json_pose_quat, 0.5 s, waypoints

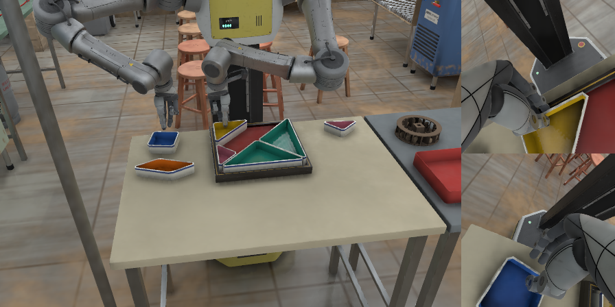R 320 -301 62, 30 -7 -95, -93 22 -31, 26, tips 15 28 134, 26 71 135, 7 71 135, -11 44 71. L 321 -99 48, 32 4 -95, 95 4 32, 2, tips 16 -38 135, 26 -56 136, 7 -57 135, -11 -47 60. Base. Camera 1535 -212 746, -82 9 -56, 13 99 -4
{"right": {"position": [0.320, -0.301, 0.062], "rotation": [0.097, -0.614, 0.774, -0.121], "gripper": 0.026, "thumb": [0.015, 0.028, 0.134], "index": [0.026, 0.071, 0.135], "middle": [0.007, 0.071, 0.135], "ring": [-0.011, 0.044, 0.071]}, "left": {"position": [0.321, -0.099, 0.048], "rotation": [0.106, 0.682, 0.713, 0.126], "gripper": 0.002, "thumb": [0.016, -0.038, 0.135], "index": [0.026, -0.056, 0.136], "middle": [0.007, -0.057, 0.135], "ring": [-0.011, -0.047, 0.060]}, "base": [0.000, 0.000, 0.000]}

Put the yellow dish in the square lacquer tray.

{"right": {"position": [0.321, -0.301, 0.032], "gripper": 0.015, "thumb": [0.015, 0.033, 0.134], "index": [0.026, 0.063, 0.135], "middle": [0.007, 0.063, 0.135], "ring": [-0.011, 0.043, 0.071]}, "left": {"position": [0.321, -0.099, 0.072], "rotation": [0.105, 0.680, 0.714, 0.127], "gripper": 0.016, "thumb": [0.015, -0.031, 0.134], "index": [0.026, -0.068, 0.136], "middle": [0.007, -0.068, 0.136], "ring": [-0.011, -0.045, 0.065]}}
